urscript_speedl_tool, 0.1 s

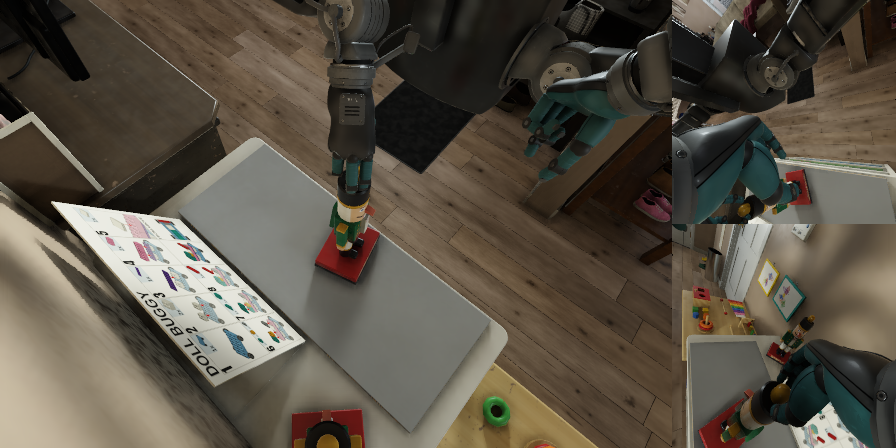R 40 502 366, -1 100 -1, -2 -1 -100, 31, tips 15 24 124, 24 69 125, 6 70 125, -10 40 66. L 285 419 328, -30 91 -28, -2 -30 -95, 25, tips 15 -20 124, 15 -75 126, 6 -44 74, -10 -40 66. Base. Camera 817, 1 88 48, 100 -2 0

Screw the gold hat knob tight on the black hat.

speedl(in_tool([0.002, 0.003, -0.007, 0.02, -0.05, -1.68]), a=5) # right
rq_move(173) # right
set_thumb([0.000, 0.000, 0.000]) # right
set_index([0.000, 0.000, 0.000]) # right
set_middle([0.000, 0.000, 0.000]) # right
set_ring([0.000, 0.000, 0.000]) # right
speedl(in_tool([0.000, 0.000, 0.000, 0.00, 0.00, 0.00]), a=5) # left
rq_move(190) # left
set_thumb([0.000, 0.000, 0.000]) # left
set_index([0.000, 0.000, 0.000]) # left
set_middle([0.000, 0.000, 0.000]) # left
set_ring([0.000, 0.000, 0.000]) # left
set_base([0.000, 0.000, 0.00])
